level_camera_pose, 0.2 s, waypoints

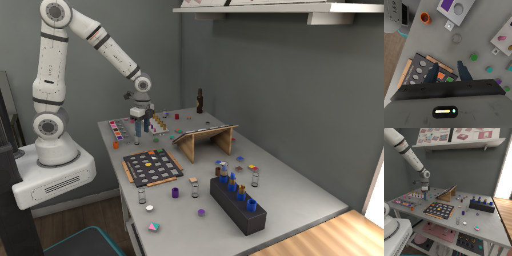R -216 480 1051, -8 100 3, 45 0 89, 47. Base. Camera 567, 0 40 92, 100 -1 0
R446620513492600503545500589047 B500500500

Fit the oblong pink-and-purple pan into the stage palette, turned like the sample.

R442620527489599505540500591047
